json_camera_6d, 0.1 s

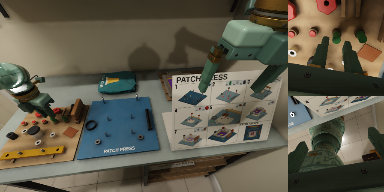R 192 -22 254, 1 71 71, 100 0 -1, 110. L -421 85 508, -1 71 70, 99 10 -9, 26. Base. Camera 489, 0 -71 -71
{"right": {"position": [0.192, -0.022, 0.254], "rotation": [0.010, -0.706, 0.709, 1.000, 0.003, -0.011], "gripper": 0.110}, "left": {"position": [-0.421, 0.085, 0.508], "rotation": [0.140, -0.697, 0.703, 0.990, 0.103, -0.095], "gripper": 0.026}, "base": [0.000, 0.000, 0.000]}

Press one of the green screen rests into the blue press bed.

{"right": {"position": [0.192, -0.022, 0.254], "rotation": [0.010, -0.705, 0.709, 1.000, 0.003, -0.011], "gripper": 0.110}, "left": {"position": [-0.419, 0.099, 0.522], "rotation": [0.140, -0.699, 0.702, 0.990, 0.099, -0.100], "gripper": 0.026}, "base": [0.000, 0.000, 0.000]}
